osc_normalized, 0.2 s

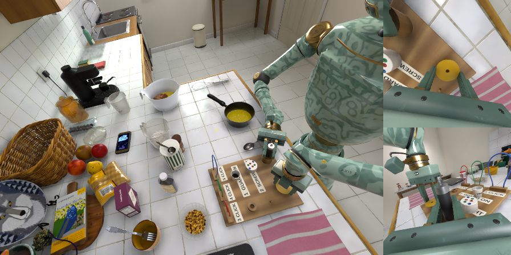R 466 127 75, 56 83 0, 83 -56 0, 23. L 467 251 41, 0 0 -100, -50 86 0, 52. Base. Camera 761 453 736, -3 -66 -75, -96 22 -16

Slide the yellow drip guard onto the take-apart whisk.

[0.000, 0.000, 0.000, 0.000, 0.000, 0.000, 1.00, 0.030, -0.103, 0.203, -0.001, -0.002, 0.101, 0.07, 0.000, 0.000, 0.000]
